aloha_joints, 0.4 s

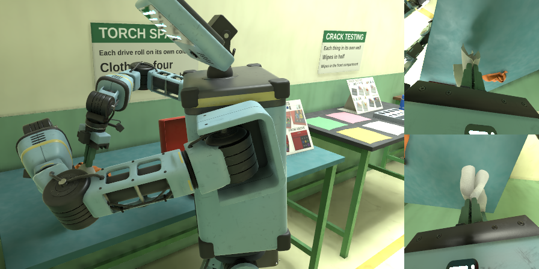R joints 110 37 -103 117 -98 75 -148, 426 -128 213, 25 5 -97, -74 65 -16, 3. L joints 79 10 -69 76 -97 84 116, 477 -54 178, -8 -39 -92, 82 -55 16, 2. Torso joints 517. Base. Camera 97 871 665, -5 -94 -32, -100 4 4
[1.386, 0.167, -1.207, 1.335, -1.690, 1.466, 2.029, 0.02, 1.913, 0.649, -1.798, 2.045, -1.714, 1.314, -2.592, 0.03, 0.517, 0.000, 0.000, 0.000]

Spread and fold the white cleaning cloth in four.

[1.318, 0.166, -1.173, 1.324, -1.642, 1.415, 2.000, 0.03, 1.917, 0.679, -1.800, 2.085, -1.721, 1.318, -2.581, 0.03, 0.517, 0.000, 0.000, 0.000]
